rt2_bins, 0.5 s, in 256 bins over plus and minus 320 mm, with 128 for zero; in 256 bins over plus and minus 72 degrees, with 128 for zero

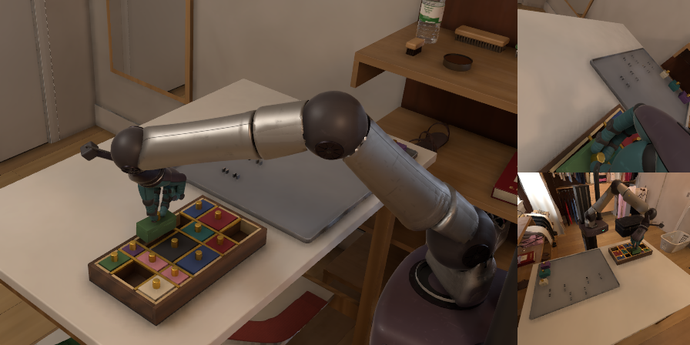R 615 132 103, -1 0 -100, 23 -97 0, 6, tips 15 35 125, 24 57 125, 6 57 126, -10 42 60, -22 40 54. Base. Camera -55 990 880, 39 -75 -53, -87 -50 6

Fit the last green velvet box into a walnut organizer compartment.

0 128 128 128 128 128 128 255 128 128 128 128 128 128 128 128 128 128 128 128 128 128 128 128 128 128
